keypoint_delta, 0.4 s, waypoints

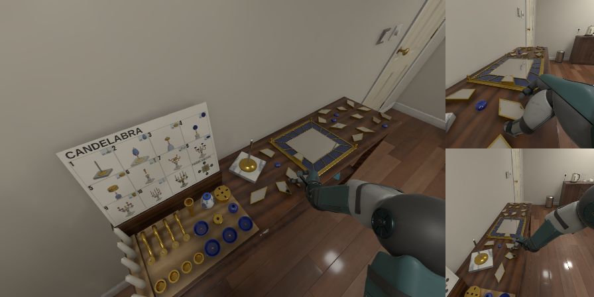R 337 675 481, -36 73 58, 85 0 53, 40, tips 15 9 124, 15 85 125, 6 44 74. Base. Head 57 46. Camera 1514, 0 72 70, 100 0 0

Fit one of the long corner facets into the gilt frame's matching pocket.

R500520519504500502493500496t500504500i500495500m500500500 B500500500 E500500
